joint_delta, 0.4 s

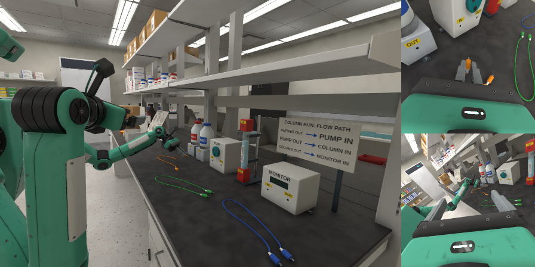R joints 31 31 33 138 -78 90 17, 407 -280 1260, 52 85 -7, 80 -51 -31, 110. L joints 46 21 -19 80 -119 71 -31, 790 173 971, 52 -62 -59, -76 -65 1, 13. Torso joints 628. Base. Camera 358 -808 1293, 47 86 -18, 88 -48 2

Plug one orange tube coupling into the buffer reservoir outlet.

R500500500500500500500500 L473491502557326458693488
